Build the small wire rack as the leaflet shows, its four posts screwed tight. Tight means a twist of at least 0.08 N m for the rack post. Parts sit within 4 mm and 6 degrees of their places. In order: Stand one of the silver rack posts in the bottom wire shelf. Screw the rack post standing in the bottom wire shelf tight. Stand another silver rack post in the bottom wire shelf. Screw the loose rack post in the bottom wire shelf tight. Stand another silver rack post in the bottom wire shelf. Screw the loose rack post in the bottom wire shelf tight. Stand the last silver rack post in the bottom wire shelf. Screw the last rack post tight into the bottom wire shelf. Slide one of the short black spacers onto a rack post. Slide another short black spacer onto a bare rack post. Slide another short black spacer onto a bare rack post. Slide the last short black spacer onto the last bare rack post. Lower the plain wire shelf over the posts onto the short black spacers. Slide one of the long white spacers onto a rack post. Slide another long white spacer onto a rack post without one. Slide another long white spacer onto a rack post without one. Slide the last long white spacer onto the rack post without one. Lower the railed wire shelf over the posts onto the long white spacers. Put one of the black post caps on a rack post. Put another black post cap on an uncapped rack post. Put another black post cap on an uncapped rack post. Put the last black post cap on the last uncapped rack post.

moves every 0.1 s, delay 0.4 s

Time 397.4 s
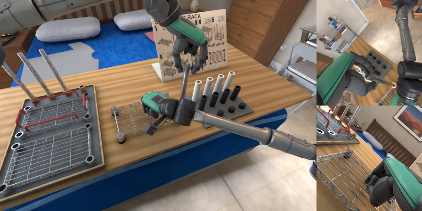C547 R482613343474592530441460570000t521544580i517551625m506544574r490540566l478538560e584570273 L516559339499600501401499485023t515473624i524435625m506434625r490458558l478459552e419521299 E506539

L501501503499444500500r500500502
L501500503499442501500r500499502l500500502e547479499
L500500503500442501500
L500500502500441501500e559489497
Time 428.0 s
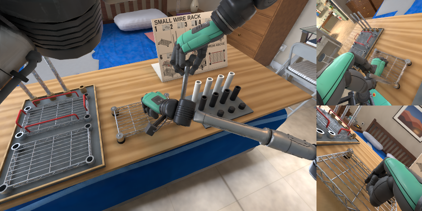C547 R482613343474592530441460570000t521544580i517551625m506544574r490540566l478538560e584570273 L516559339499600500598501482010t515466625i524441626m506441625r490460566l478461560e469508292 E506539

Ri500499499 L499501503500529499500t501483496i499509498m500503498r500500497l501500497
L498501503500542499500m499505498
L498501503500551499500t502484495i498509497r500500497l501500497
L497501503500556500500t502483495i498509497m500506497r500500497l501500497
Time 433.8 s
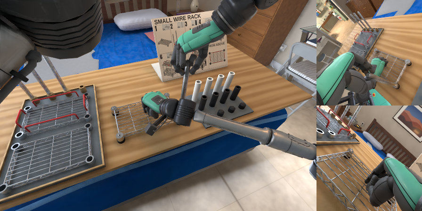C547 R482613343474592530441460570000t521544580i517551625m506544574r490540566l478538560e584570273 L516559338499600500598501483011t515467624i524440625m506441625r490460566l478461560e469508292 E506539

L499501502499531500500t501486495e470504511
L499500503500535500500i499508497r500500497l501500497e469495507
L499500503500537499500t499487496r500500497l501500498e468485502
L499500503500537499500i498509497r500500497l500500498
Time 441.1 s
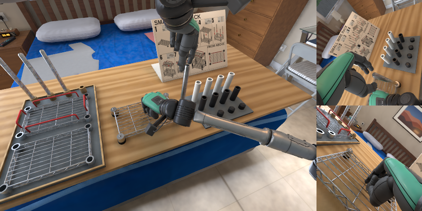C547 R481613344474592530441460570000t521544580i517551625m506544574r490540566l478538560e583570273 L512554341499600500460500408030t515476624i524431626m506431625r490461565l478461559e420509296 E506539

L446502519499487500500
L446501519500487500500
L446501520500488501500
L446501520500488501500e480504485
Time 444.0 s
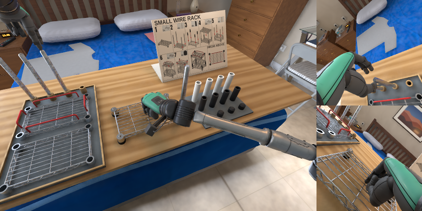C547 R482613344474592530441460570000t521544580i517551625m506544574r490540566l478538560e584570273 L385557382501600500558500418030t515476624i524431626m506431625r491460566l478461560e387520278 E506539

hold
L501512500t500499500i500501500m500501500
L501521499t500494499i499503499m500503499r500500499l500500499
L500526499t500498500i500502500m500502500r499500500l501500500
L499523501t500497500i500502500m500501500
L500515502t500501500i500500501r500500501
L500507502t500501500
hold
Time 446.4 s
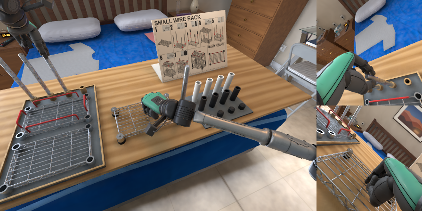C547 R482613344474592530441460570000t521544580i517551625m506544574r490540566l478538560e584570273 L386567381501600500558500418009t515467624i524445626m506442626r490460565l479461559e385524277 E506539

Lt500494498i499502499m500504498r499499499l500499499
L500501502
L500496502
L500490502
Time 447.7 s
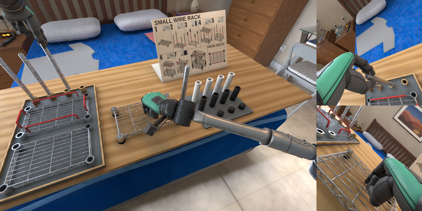C547 R482613344474592530441460570000t521544580i517551625m506544574r490540566l478538560e584570273 L392555381501600500558500418008t516467624i524445625m507442625r490458560l479459554e387519278 E506539

L559500499e521491515
L559500499e524489515
L559499498
L559500498
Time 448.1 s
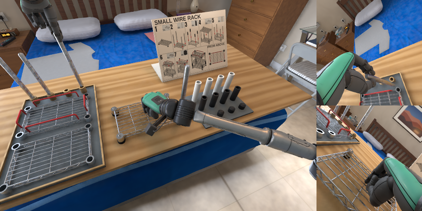C547 R482613344474592530441460570000t521544580i517551625m506544574r490540566l478538560e584570273 L411550379500600500558500418008t516467624i524445625m507442625r490458559l478459553e392516282 E506539

L559499498
L559499498e534493515
L559499498e537493514
L558499499e539494512
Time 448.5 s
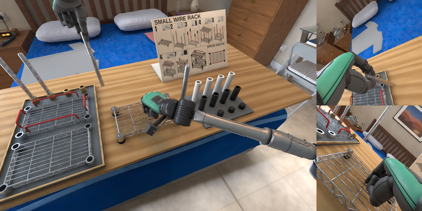C547 R482613343474592530441460570000t521544580i517551625m506544574r490540566l478538560e584570273 L435549378500600500558500418008t516467624i524445625m507442625r490458558l478459553e401512288 E506539

L559501498e543497512
L559500499e545498509
L558499499
Ri500501500 L553503499
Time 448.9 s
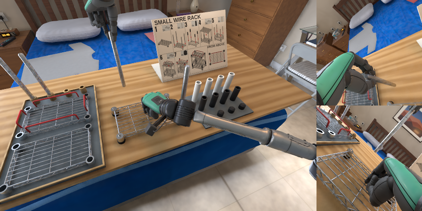C547 R482613344474592530441460570000t521544580i517550625m506544574r490540566l478538560e584570273 L460549376500600500558500418008t516467624i524445625m507442625r490458558l478459553e415510294 E506539

L548507498
L539511499
L530512500t499493498m499505498
L520512501
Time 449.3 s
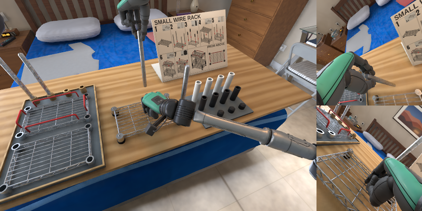C547 R482613344474592530441460570000t521544580i517550625m506544574r490540566l478538560e584570273 L484548374500600499558500418008t516467624i524445625m507442625r490458558l478459553e433509298 E506539

L514510502
L507510502
L503508502
L500506502
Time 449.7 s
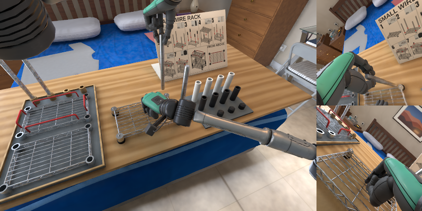C547 R482613344474592530441460570000t521544580i517551625m506544574r490540566l478538560e583570273 L500552373500600499558499418008t515467624i524445625m506442625r490458558l478459553e448512299 E506539

hold
hold
Ri500500499
hold
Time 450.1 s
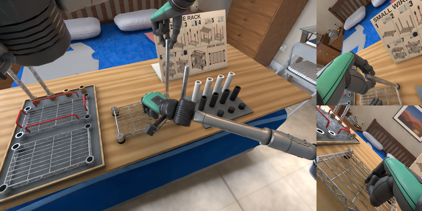C547 R482613344474592530441460570000t521544580i517551625m506544574r490540566l478538560e584570273 L504555373500600499558500418008t515467624i523445625m506442625r490458558l478459553e452514299 E506539

hold
L500502502
L500503502e501496499
L500504503e502497499
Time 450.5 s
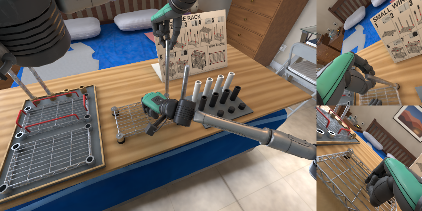C547 R482613344474592530441460570000t521544580i517551625m506544574r490540566l478538560e584570273 L504556373500600499558500418008t515467624i523445625m506442625r490458558l478459553e452514299 E506539

L500503503e501501500
L500503502e501501501
Le501500501
Ri501499499 L500501502
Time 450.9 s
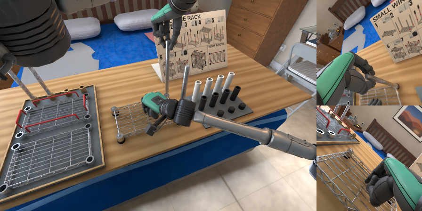C547 R482613344474592530441460570000t521544580i517551625m506544574r490540566l478538560e584570273 L504556373500600499558500418008t515467624i523445625m506442625r490458558l478459553e452514299 E506539

hold
hold
Ri500499499
hold
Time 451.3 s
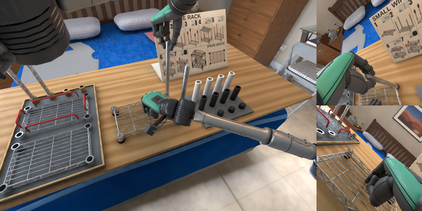C547 R482612343474592530441460570000t521544580i517551625m506544574r490540566l478538560e584570273 L505556373500600499558500418008t515467624i523445625m506442625r490458558l478459553e452513299 E506539

L500502502
L500504502
L500505502
L500505502
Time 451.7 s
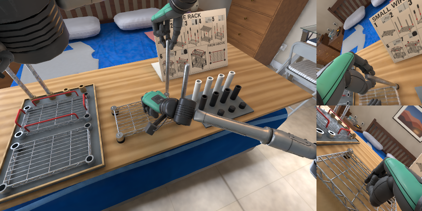C547 R482612343474592530441460570000t521544580i517551625m506544574r490540566l478538560e584570273 L505556373500600500558500418008t515467624i523445625m506442625r490458558l478459553e452513299 E506539

L500501502
hold
hold
hold
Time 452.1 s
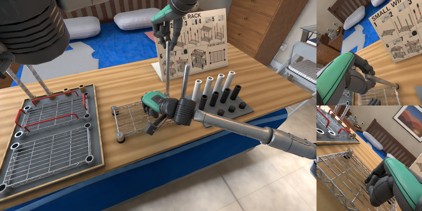C547 R482612343474592530441460570000t521544580i517551625m506544574r490540566l478538560e584570273 L505557373500600500558500418008t515467624i523445625m506442625r490458558l478459553e452514299 E506539

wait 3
Ri500500499 L499500503
L499498503
L499498502
L499499501
L498500501
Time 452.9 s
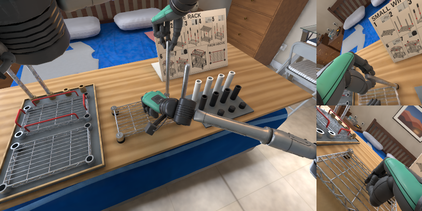C547 R482612343474592530441460570000t521544580i517550625m506544574r490540566l478538560e584570273 L505557373500600499558500418008t515467624i523445625m506442625r490458558l478459553e452514299 E506539

hold
Ri500501500 Lt498493498
hold
hold
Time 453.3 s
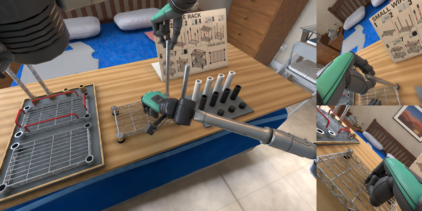C547 R482612343474592530441460570000t521544580i517550625m506544574r490540566l478538560e584570273 L505556373500600499558500418008t515467624i523445625m506442625r490458558l478459553e452513299 E506539

L499502501
L500503501
L500503501
L500504501
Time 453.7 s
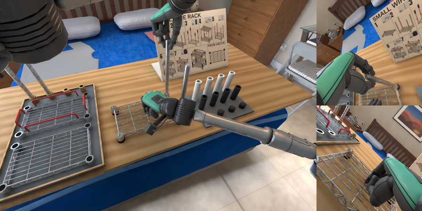C547 R482612343474592530441460570000t521544580i517551625m506544574r490540566l478538560e584570273 L504556373500600500558500418008t514467624i523445625m506442625r490458558l478459553e452513299 E506539

L499505502
L499505502t500493498
L500501502
hold
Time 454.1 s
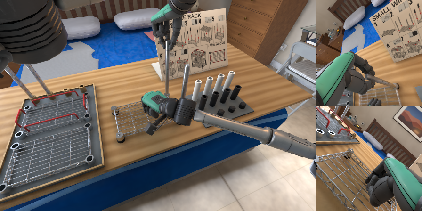C547 R482612343474592530441460570000t521544580i517551625m506544574r490540566l478538560e584570273 L504556372500600500558500418008t514467624i523445625m506442626r490458558l478459553e452513299 E506539

hold
hold
L499501502
hold
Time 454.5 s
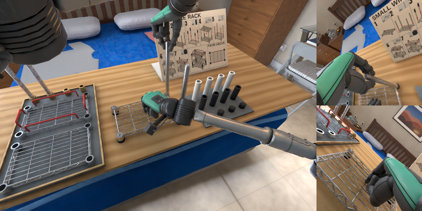C547 R482612343474592530441460570000t521544580i517551625m506544574r490540566l478538560e584570273 L504557372500600500558500418008t514467624i523446625m506442625r490458558l478459553e451514299 E506539

hold
L499500503
Ri500500499 L499498503t501493499i500502500
hold
L499499502
L499500503
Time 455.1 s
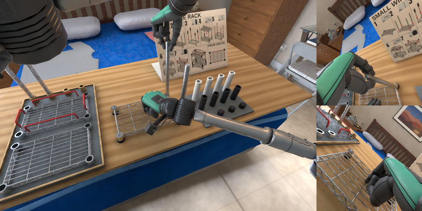C547 R482612343474592530441460570000t521544580i517551625m506544574r490540566l478538560e584570273 L504557372500600499558500418008t514467624i523446625m506442625r490458558l478459553e451513299 E506539

hold
L499501503
hold
hold
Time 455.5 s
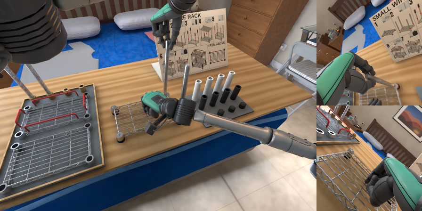C547 R482612343474592530441460570000t521544580i517551625m506544574r490540566l478538560e584570273 L504556372500600499558500418008t515467625i524445626m506442626r490458558l478459553e451513299 E506539

hold
L501501502
L502501502
L503501502
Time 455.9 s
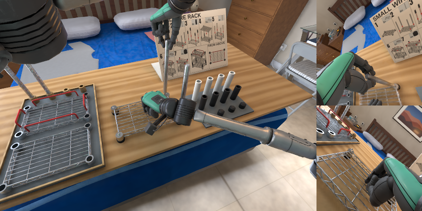C547 R482612343474592530441460570000t521544580i517551625m506544574r490540566l478538560e584570273 L504556373500600499558500418008t515467625i524445626m506442626r490458558l478459553e451513299 E506539

Ri500499499 L503501502
L503501502
L503501502
L502501501
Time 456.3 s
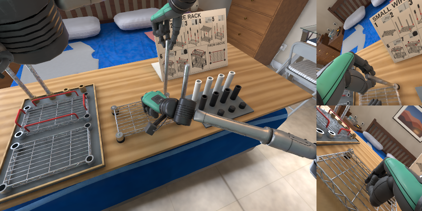C547 R482612343474592530441460570000t521544580i517551625m506544574r490540566l478538560e584570273 L504556373500600499558500418008t515467625i524445626m506442626r490458558l478459553e452513299 E506539

L502501501
L501501502
hold
hold
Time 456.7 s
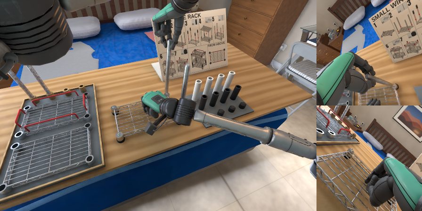C547 R482612343474592530441460570000t521544580i517551625m506544574r490540566l478538560e584570273 L506556373500600499558500418008t515467625i524445626m506442626r490458558l478459553e453514299 E506539

hold
L500502502
hold
L500504502
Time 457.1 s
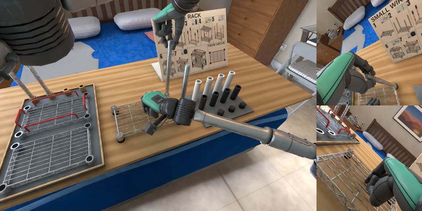C547 R482612343474592530441460570000t521544580i517551625m506544574r490540566l478538560e584570273 L506556373500600499558500418008t515467625i524445626m506442626r490458558l478459553e454514299 E506539

L500504502
L499505502
Ri500500499 L500501502
hold
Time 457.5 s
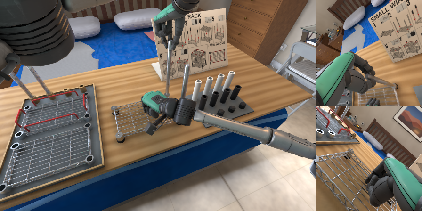C547 R482612343474592530441460570000t521544580i517551625m506544574r490540566l478538560e584570273 L506556373500600499558500418008t515467625i524445626m506442626r490458558l478459553e454514299 E506539

L500501502
Li499503498
hold
hold
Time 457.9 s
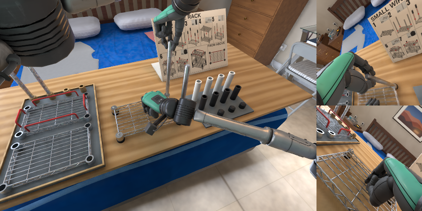C547 R482612343474592530441460570000t521544580i517550625m506544574r490540566l478538560e584570273 L507557373500600499558500418008t515467625i524446626m506442626r490458558l478459553e454514299 E506539

L499500502
L499498502
L499498501
hold
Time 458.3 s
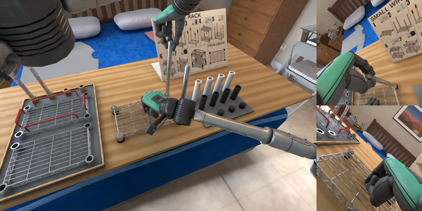C547 R482612343474592530441460570000t521544580i517550625m506544574r490540566l478538560e584570273 L506557373500600499558500418008t515467625i524446625m506442625r490458558l478459553e454514299 E506539

L499500500
L499500500
Ri500501500
hold
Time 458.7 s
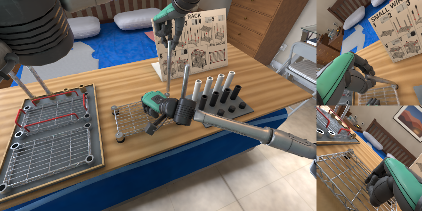C547 R482612343474592530441460570000t521544580i517551625m506544574r490540566l478538560e584570273 L506556372500600499558500418008t515467625i524446625m506442625r490458558l478459553e454514299 E506539

Lt501493498i499502500
hold
hold
L499501503499500500500
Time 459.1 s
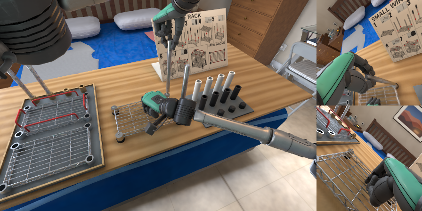C547 R482612343474592530441460570000t521544580i517551625m506544574r490540566l478538560e584570273 L506556372500600500558500418008t515467625i524446625m506442625r490458558l478459553e453514299 E506539

L498502503498500500500
L498502504497500500500
L498502504
L499501503499500499500t499493498
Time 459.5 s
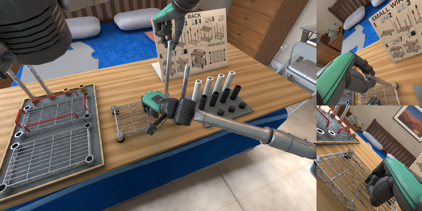C547 R482612343474592530441460570000t521544580i517551625m506544574r490540566l478538560e584570273 L506556372500600499558500418008t516466625i523445626m506442625r490458558l478459553e453513299 E506539

hold
Ri500500499
hold
hold
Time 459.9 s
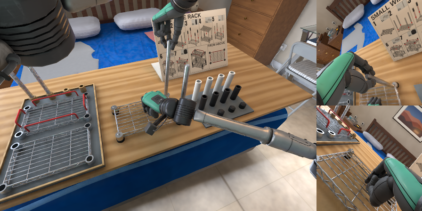C547 R482612343474592530441460570000t521544580i517551625m506544574r490540566l478538560e584570273 L505556372500600497558497418008t516466625i523445626m506442625r490458558l478459553e454514299 E506539

L499501503
L499501504
L498501505
L499501504499500500500
